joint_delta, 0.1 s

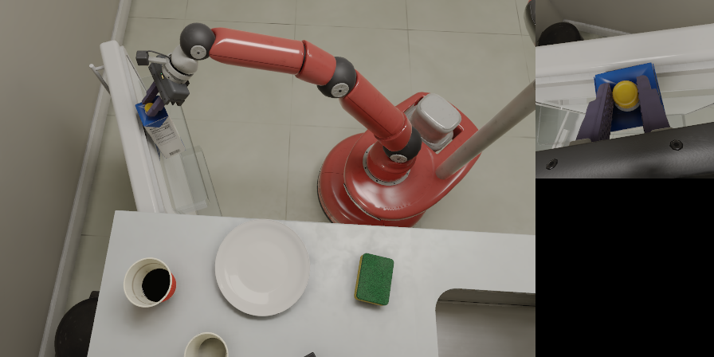R joints 58 36 29 38 0 66 -24, 601 -455 243, 68 -20 -71, -28 -96 0, 26. Torso joints 190. Camera 704 112 1120, -21 -25 -95, -75 66 -1

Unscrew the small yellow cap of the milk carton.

R485479472531481471560518
